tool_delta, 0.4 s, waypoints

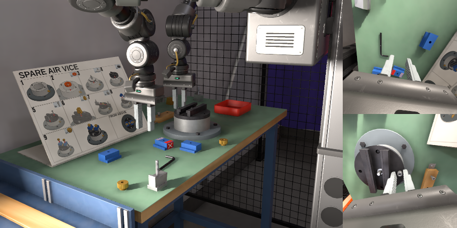R 25 336 1301, 0 100 1, -95 0 32, 19. L -82 319 1010, -1 100 0, -83 -1 56, 32. Base. Camera 427, 0 27 96, 100 2 0

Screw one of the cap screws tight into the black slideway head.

R500499501499500409500 L500500500 B500500500
